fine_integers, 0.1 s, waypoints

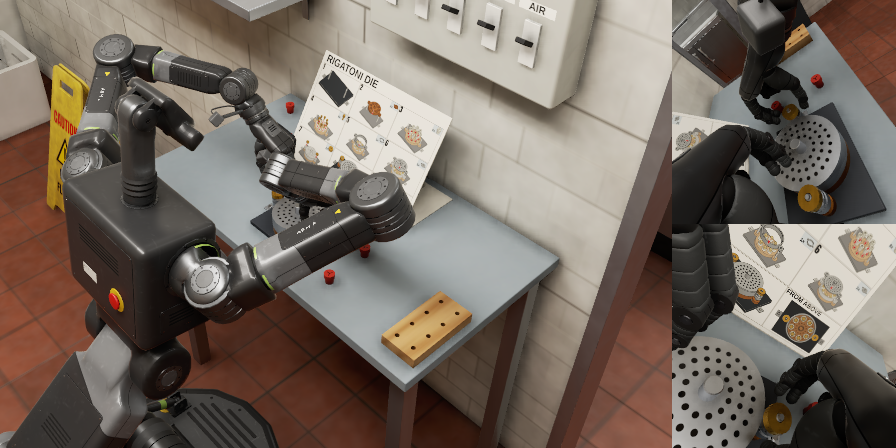R 431 -75 78, 0 0 -100, 99 -14 0, 45, tips 15 17 124, 24 76 126, 6 77 126, -10 40 66, -22 39 60. L 431 80 124, 0 0 -100, -19 98 0, 56, tips 16 -11 124, 24 -83 125, 6 -82 125, -10 -39 63, -22 -40 57. Base. Camera -430 -1054 1245, 51 54 -67, 73 -68 0
43066,-7532,7779,-23721,-20565,57,4480,1490,1675,12428,2395,7640,12560,587,7671,12561,-977,4042,6621,-2154,3927,5953,43067,8022,12436,-3070,31264,-14,5602,1572,-1142,12447,2361,-8271,12535,596,-8217,12529,-952,-3942,6347,-2191,-3954,5726,0,0,0

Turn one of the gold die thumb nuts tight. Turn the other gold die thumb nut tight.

43006,-7559,7797,-21514,-22863,-3,4475,1565,1620,12455,2397,7632,12563,617,7725,12553,-979,4046,6640,-2078,3955,5828,42967,9089,14497,-4994,31028,-18,5595,1481,-1157,12447,2345,-8189,12531,560,-8297,12521,-961,-3952,6503,-2129,-3904,5837,18,3,10
